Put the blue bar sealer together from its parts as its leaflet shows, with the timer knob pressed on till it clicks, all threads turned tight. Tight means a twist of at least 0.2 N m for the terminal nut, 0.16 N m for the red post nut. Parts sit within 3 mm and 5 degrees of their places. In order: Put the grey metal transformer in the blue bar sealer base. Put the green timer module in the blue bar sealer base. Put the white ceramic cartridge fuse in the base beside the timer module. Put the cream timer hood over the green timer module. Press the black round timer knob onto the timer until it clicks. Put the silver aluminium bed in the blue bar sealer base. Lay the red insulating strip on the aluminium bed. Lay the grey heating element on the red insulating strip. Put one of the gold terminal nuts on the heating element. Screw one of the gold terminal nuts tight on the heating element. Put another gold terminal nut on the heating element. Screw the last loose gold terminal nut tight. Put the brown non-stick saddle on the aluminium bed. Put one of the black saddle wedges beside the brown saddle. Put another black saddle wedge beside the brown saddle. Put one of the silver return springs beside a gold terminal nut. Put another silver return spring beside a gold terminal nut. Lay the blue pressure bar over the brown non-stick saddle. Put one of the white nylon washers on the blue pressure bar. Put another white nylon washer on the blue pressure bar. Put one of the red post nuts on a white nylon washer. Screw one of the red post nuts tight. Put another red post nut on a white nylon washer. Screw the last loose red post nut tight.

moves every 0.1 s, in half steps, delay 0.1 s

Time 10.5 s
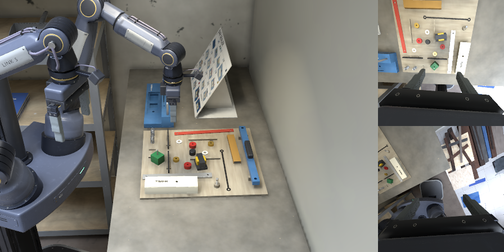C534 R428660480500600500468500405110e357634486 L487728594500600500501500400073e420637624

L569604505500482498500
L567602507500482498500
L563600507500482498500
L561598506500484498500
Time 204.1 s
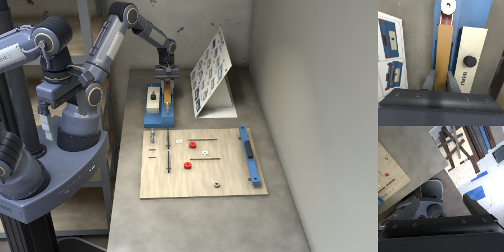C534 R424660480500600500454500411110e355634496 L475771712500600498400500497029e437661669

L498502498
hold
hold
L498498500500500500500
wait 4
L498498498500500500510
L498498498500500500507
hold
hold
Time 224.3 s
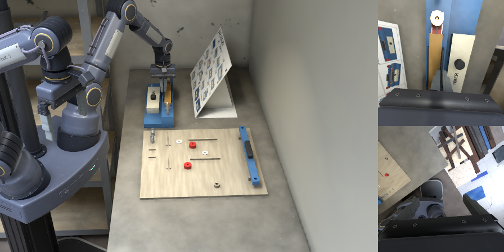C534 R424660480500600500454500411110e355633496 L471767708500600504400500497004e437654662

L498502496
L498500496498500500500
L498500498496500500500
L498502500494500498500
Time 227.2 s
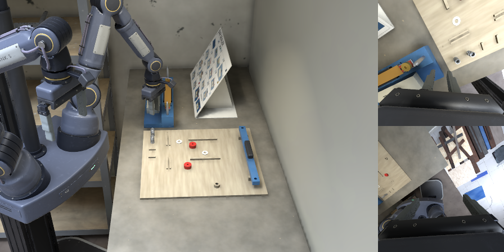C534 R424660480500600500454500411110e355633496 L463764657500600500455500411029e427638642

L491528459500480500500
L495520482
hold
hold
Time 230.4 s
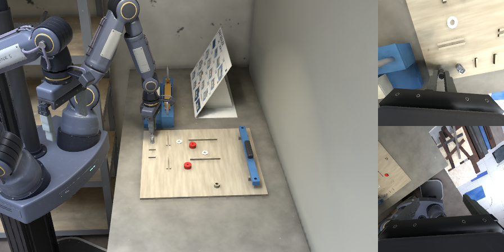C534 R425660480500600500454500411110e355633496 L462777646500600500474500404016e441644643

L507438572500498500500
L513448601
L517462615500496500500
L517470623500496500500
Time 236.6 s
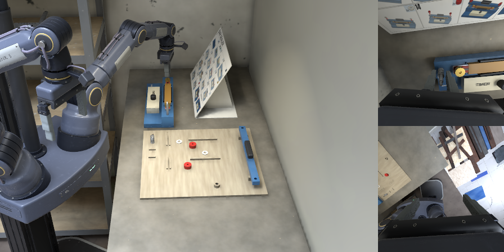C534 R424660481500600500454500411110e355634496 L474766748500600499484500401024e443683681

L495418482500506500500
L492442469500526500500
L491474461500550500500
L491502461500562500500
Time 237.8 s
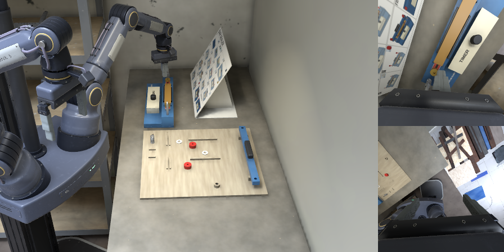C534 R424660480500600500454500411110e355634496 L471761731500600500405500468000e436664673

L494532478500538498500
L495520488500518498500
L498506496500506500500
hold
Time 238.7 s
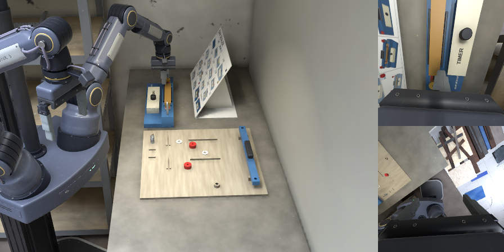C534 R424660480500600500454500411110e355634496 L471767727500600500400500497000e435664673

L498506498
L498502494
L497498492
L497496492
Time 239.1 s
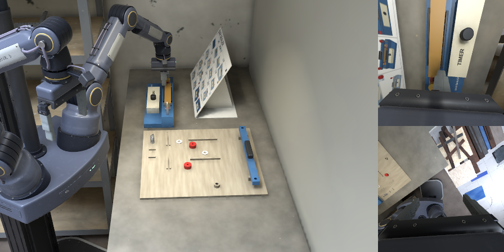C534 R424660481500600500454500411110e355634496 L471769727500600499400500497000e436665673

L498498494
L498498496
L498498496
L498498494
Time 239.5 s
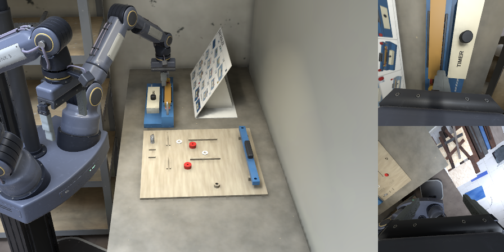C534 R424660480500600500454500411110e355634496 L471769726500600500400500497000e436664673

hold
hold
L498498498
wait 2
L498494498
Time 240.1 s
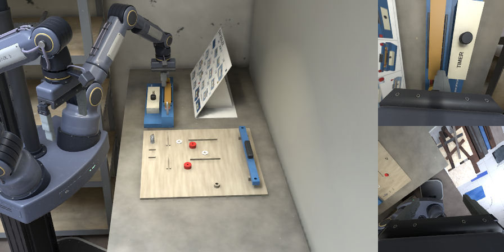C534 R424660480500600500454500411110e355634496 L471769725500600500400500497000e436664673

L498492498
hold
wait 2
L498500500
L496502500
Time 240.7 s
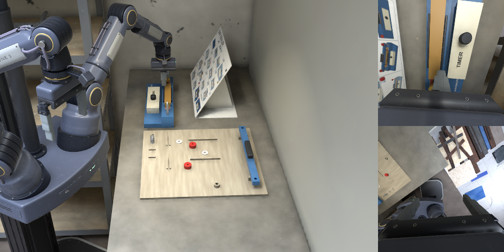C534 R424660480500600500454500411110e355634496 L471768725500600500400500497000e435663672

L496502498
L498500496
hold
L498498494
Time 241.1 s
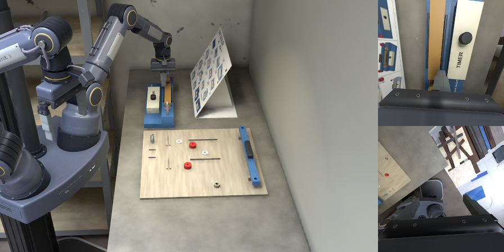C534 R424660480500600500454500411110e355634496 L471769725500600500400500497000e435663672

hold
hold
hold
L498474494
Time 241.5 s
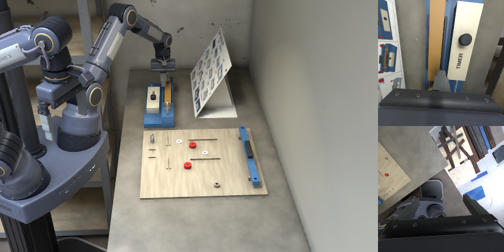C534 R424660480500600500454500411110e355634496 L471769724500600500400500497000e435663672

L497452482500496500500
L492450448502478500500
L488468413500456500500
L488486393500438500500
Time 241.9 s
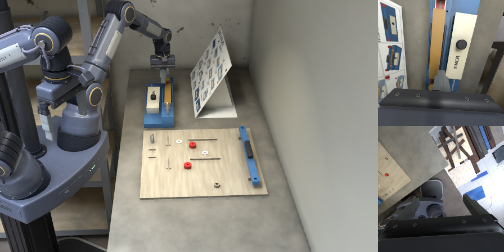C534 R424660481500600500454500411110e355634496 L470762719500600500400500491000e434657667

L486500391500430500529
L486506391500428500500
L484506389498426500500
L484506389498430500500
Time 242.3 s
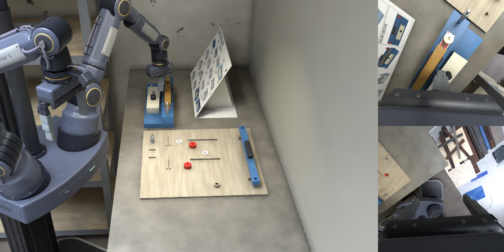C534 R424660480500600500454500411110e355634496 L468761696500600501417500445000e432646655

L486506387500436500500
L485508379500456500500
L485508375498480500500
L485508373
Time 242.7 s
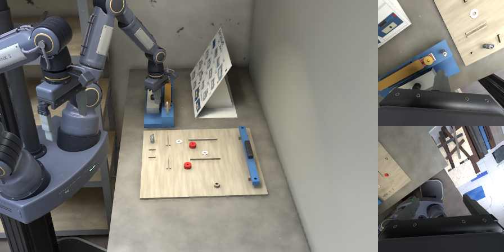C534 R424660480500600500454500411110e355634496 L466763672500600501448501415000e428640646

L482508369
L483508377
L486510389
L490520423
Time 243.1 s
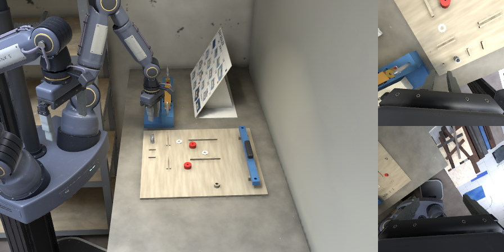C534 R424660480500600500454500411110e355634496 L463765644500600500450500414029e425637641

L493528456
L497522480
L498508494
hold
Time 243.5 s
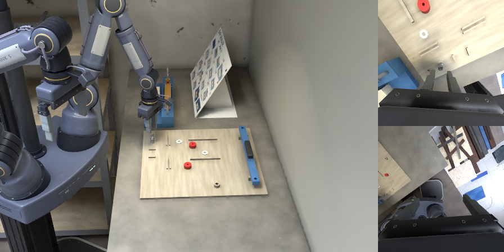C534 R424660480500600500454500411110e355634496 L462769633500600500450500413029e431639640

hold
hold
hold
L498500502
L498500504
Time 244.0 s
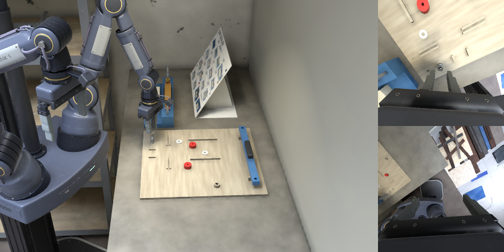C534 R424660480500600500454500411110e355634496 L462769633500600500450500413029e431639640

hold
hold
hold
L500516500
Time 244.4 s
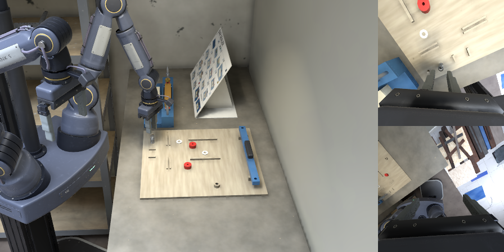C534 R424660480500600500454500411110e355634496 L462769633500600500450500413029e431639640

L500534500
L500538500
L498530500
L498526500
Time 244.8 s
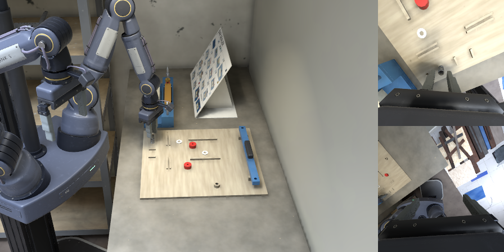C534 R424660480500600500454500411110e355634496 L462776633500600500450500413029e438642641

L496524500
L498514500
L498506500
hold
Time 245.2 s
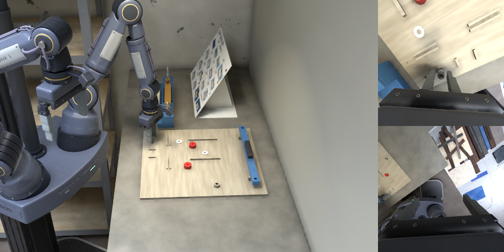C534 R424660480500600500454500411110e355634496 L462780633500600500450500413029e445645640

hold
hold
L498498500500500500480
hold
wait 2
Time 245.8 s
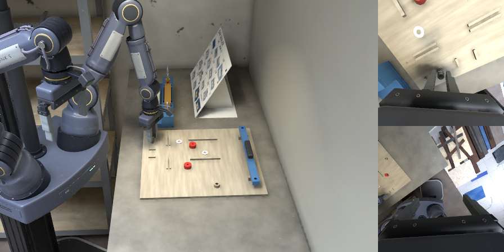C534 R424660480500600500454500411110e355634496 L462780633500600500450500413017e445645640

hold
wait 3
L498476502
L503452510
L512434533500490500500
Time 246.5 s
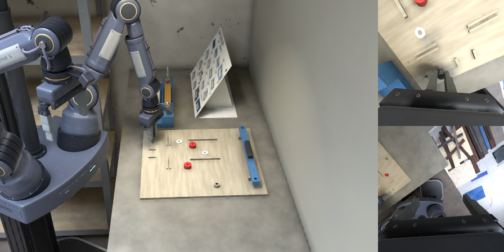C534 R425660480500600500454500411110e355634496 L462777633500600500450500413016e443644640

L524424556500480500500
L531422572500472500500
L534422580500470500500
L536420586500466500500
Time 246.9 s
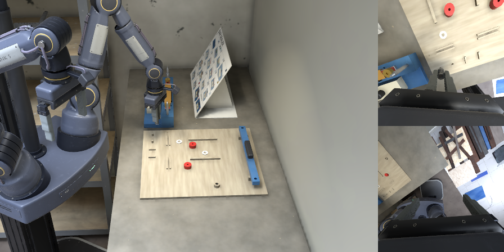C534 R424660480500600500454500411110e355634496 L467762646500600500464500407016e426638642

L536422586500468500500
L534440580500474500500
L529462570502480500500
L517496545
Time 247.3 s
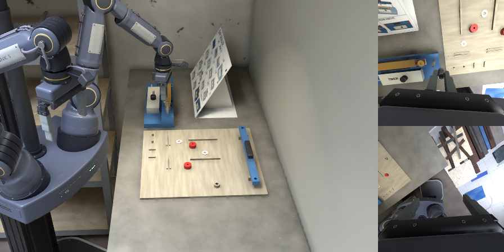C534 R424660480500600500454500411110e355634496 L475747663500600499484499401016e421636641

L507520520500496500500
L500520504
hold
hold
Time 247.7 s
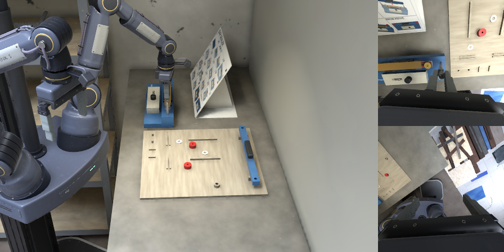C534 R424660480500600500454500411110e355634496 L477750667500600500488500401016e425638642

hold
hold
L498500500
L498502500
L498506500502500500500
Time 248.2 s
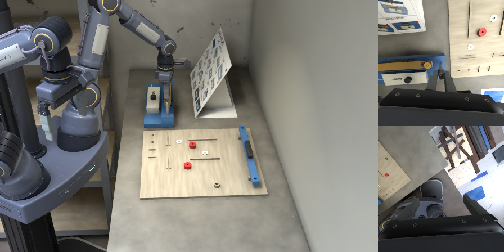C534 R424660480500600500454500411110e355634496 L477750667500600500487500401016e425638642

L496508500
L498508500
L498508500
L498508500
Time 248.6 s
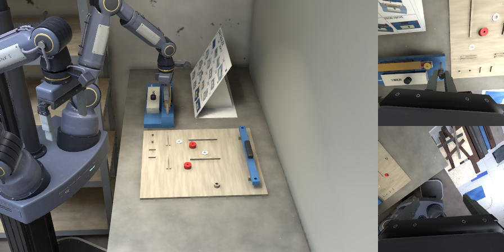C534 R424660480500600500454500411110e355634496 L477752667500600501487501401016e426638643

L496508500
L498508500
L498508500
L498506500
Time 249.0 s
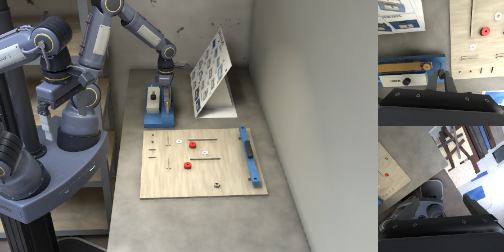C534 R424660480500600500454500411110e355634496 L477754667500600500487500401016e427639643

L498504500
hold
hold
hold
L498516500
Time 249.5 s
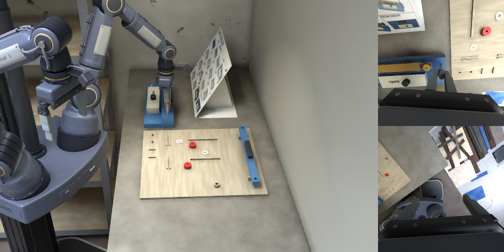C534 R424660480500600500454500411110e355634496 L477755667500600500488500401016e428639644

L498532500
L498542500
L498542500
L498540500
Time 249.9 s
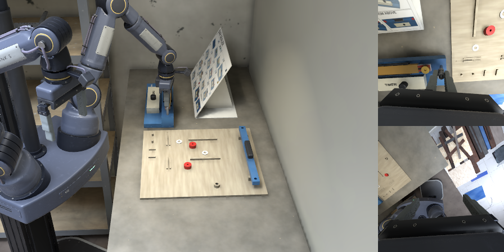C534 R424660480500600500454500411110e355634496 L477761667500600500488500401016e432641645

L498534500
L498520500
L498504500500500500510
L496500500500500500508
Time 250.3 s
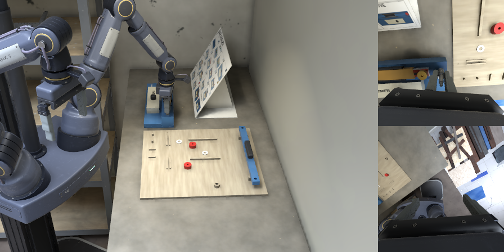C534 R424660480500600500454500411110e355634496 L477768667500600500488500401016e437644647

hold
hold
hold
L498498498
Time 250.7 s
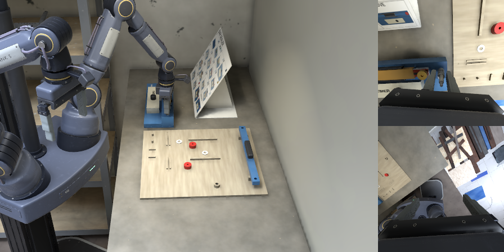C534 R424660480500600500454500411110e355634496 L477768667500600500488500401024e437644647

hold
hold
hold
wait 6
L498472498
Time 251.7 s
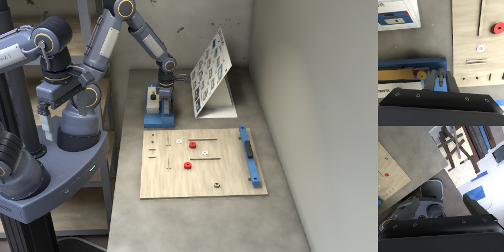C534 R424660480500600500454500411110e355634496 L477768667500600500488500401024e437644647

L500442496
L509420489
L522414476500498500500
L543424455500488500500
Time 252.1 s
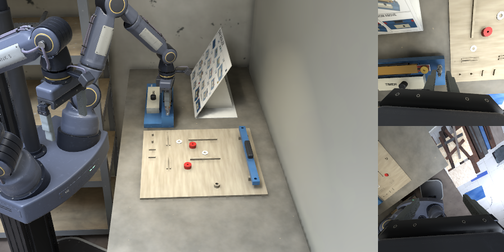C534 R424660480500600500454500411110e355634496 L478756666500600501488501401024e431640644

L561442435500476500500
L574468422500460500500
L584490414498448500514e550518498
L588508409498440500500
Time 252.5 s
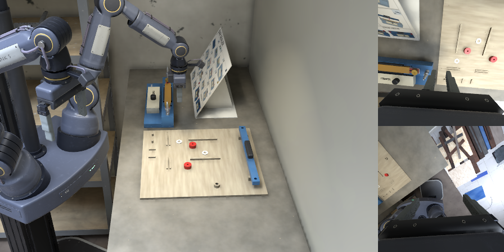C534 R424660480500600500454500411110e355634496 L492745652500600501509501400024e430639641

L591516407500434500500
L591522405500432498500
L591524405500432498500
L587524407500434498500
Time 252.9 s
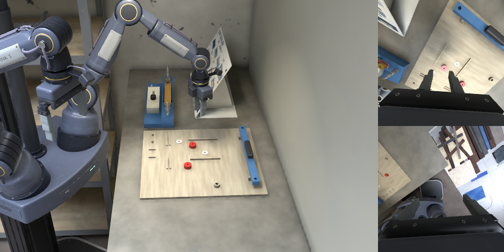C534 R425660480500600500454500411110e355634496 L513749632499600501554501416038e446645637

L589522407500434498500
L591522407498432498500
L591524407500432498500
L593524405500432498500
